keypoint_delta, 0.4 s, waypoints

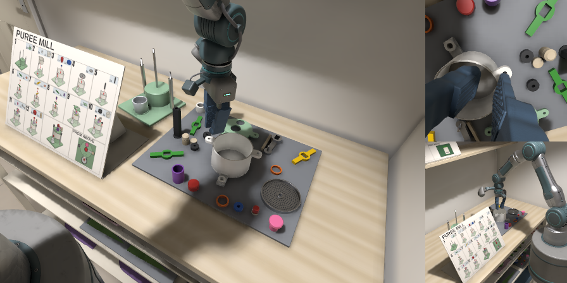R 23 403 504, 0 100 1, -40 -1 92, 19. Base. Camera 546, 4 68 73, 100 -6 0

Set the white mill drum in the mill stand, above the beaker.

R561524448493501497511501502 B500500500
